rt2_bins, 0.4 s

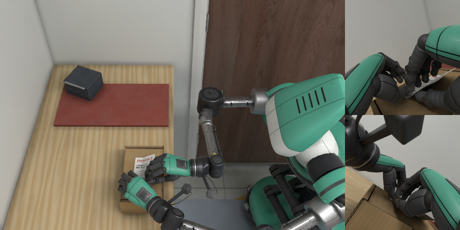R 759 -1 922, 79 -17 -58, 57 -12 81, 3, tips 16 37 124, 21 55 125, 4 54 125, -13 52 122, -28 52 109. L 812 -23 916, 16 -77 -62, -57 44 -70, 12, tips 15 -33 124, 21 -61 125, 4 -60 126, -13 -61 122, -28 -63 109. Base. Camera 884 690 2024, -19 -64 -75, -96 28 0

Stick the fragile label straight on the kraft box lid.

0 128 128 128 128 128 128 208 127 123 128 128 130 128 128 130 128 128 132 127 128 135 128 128 128 128 128 128 128 188 128 128 128 128 128 128 128 128 128 128 128 128 128 128 128 128 128 128
